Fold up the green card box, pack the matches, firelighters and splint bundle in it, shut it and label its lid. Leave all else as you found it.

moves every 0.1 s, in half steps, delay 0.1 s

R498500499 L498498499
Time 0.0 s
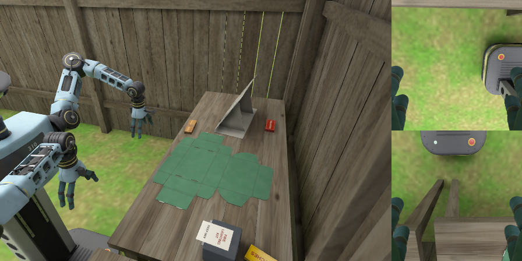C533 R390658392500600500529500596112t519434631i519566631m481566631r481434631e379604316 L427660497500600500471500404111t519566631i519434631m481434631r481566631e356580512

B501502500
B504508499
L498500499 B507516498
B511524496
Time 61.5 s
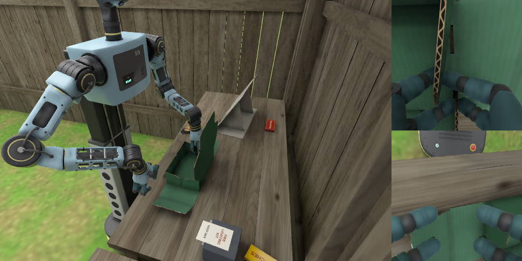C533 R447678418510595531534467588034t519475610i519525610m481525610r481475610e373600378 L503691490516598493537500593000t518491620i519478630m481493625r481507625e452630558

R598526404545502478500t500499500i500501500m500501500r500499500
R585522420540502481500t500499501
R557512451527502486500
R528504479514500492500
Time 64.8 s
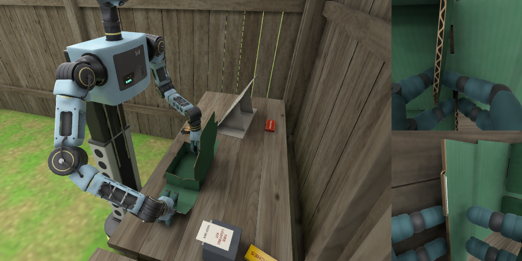C533 R471696401521577561526436572015t519485609i519516609m481516609r481484609e395617387 L503691490516598493537500593000t518491620i519478630m481493625r481507625e452630558

Rt500505500i500495500m500495500r500505500
Rt500505500i500495500m500495500r500505500
Rt500505500i500495500m500495500r500505500
Rt500505500i500495500m500495500r500505500
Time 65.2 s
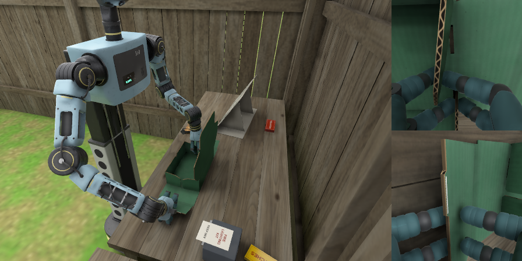C533 R471696401521577561526436572004t519490609i519510609m481511609r481489609e395617387 L503691490516598493537500593000t518491620i519478630m481493625r481507625e452630558

Rt500500499i500501500m500500499r500505500
Rt500504496i500494495m500493495r500506495
Rt500508492i500487489m500487489r500512489
Rt500512490i500482484m500482484r500515484
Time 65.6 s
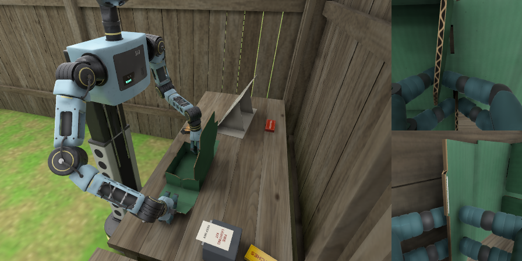C533 R471696401522577561526436572001t519492609i519509609m481509609r481493610e395617387 L503691490516598493537500593000t518491620i519478630m481493625r481507625e452630558

Rm500483485
hold
Rt500510491i500484486
R499500498496500502500r500514486
R501484508487500506500
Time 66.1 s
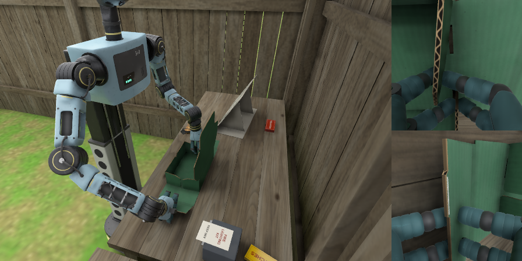C533 R471696402522576561526435572000t519494608i519508608m481508608r481494608e395617387 L503691491516598493537500593000t518491620i519477630m481493625r481507625e452630558

R507464521475500508500
R510448533464500513500
R513438540457500516500
R513434546452500516500
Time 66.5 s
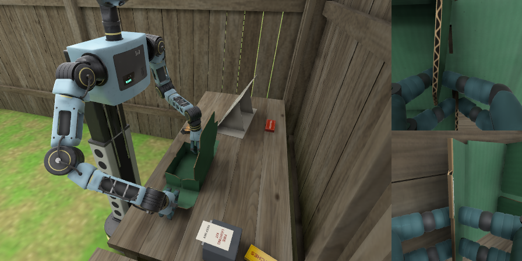C533 R471692403518583553528444578000t519494607i519507608m481507608r481494607e392615385 L503691490516598493537500593000t518491620i519477630m481493625r481507625e452630558

R516434548451500517500t500509494r500513489
R518438551452500516500
R520442552454500515500
R520448557458500514500
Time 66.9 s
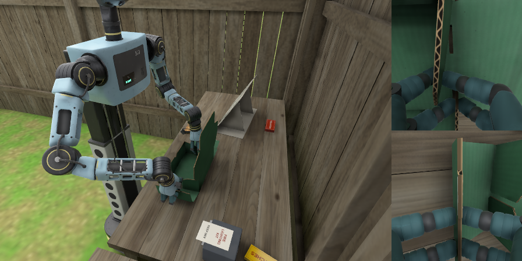C533 R473684409511594532531466589000t519495607i519507608m481507608r481495607e395613383 L502691490516598493537500593000t518491620i519477630m481493625r481507625e452630558

R522452560462500512500
R524460566468502512500
R526466570470502511500
R525474574473500509500t500508495i500484485
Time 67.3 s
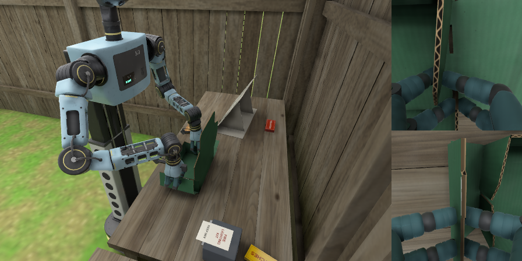C533 R477675418503600508533492594000t519494607i519507609m481507609r481495607e404616386 L502691490516598493537500593000t518491620i519477630m481493625r481507625e452630558

R526482576477500508500
R526490576483500505500i500484483m500484483r500513490
R525496574487500506500
R520502557491500504500
